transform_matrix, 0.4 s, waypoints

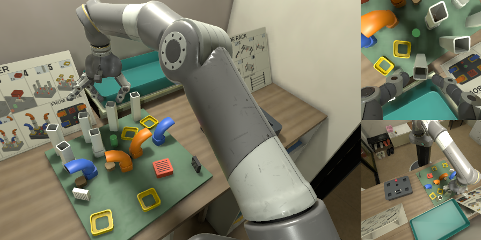R 592 508 173, 0 0 -100, -16 99 0, 42, tips 0 -34 176, 30 124 157, 0 31 178, -30 124 157. Camera -29 191 706, 73 6 -69, 16 -98 8
matrix: -0.986 -0.164 -0.001 0.592 -0.164 0.986 -0.002 0.508 0.001 -0.002 -1.000 0.173; gripper: 0.042; thumb: 0.000 -0.034 0.176; index: 0.030 0.124 0.157; middle: 0.000 0.031 0.178; ring: -0.030 0.124 0.157

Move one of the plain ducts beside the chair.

matrix: -0.986 -0.164 -0.002 0.591 -0.164 0.986 -0.002 0.508 0.002 -0.001 -1.000 0.136; middle: 0.000 0.032 0.178
